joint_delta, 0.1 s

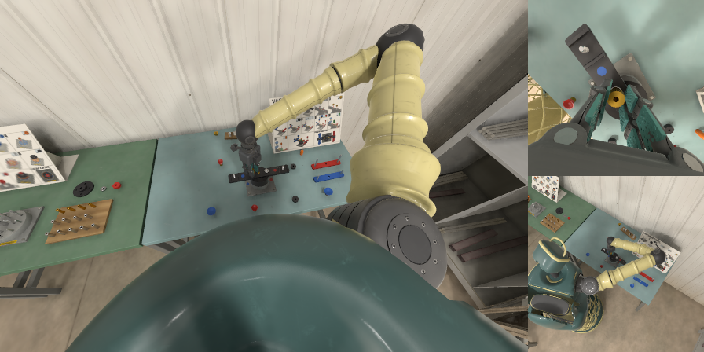R joints 108 56 47 129 80 62 -128, 543 -249 131, 0 0 -100, 34 -94 0, 24. Torso joints 828. Base. Head -33 57. Camera 109 -39 803, 46 -30 -84, -54 -84 0

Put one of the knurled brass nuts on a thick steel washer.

R496498498497496496501476 E500500
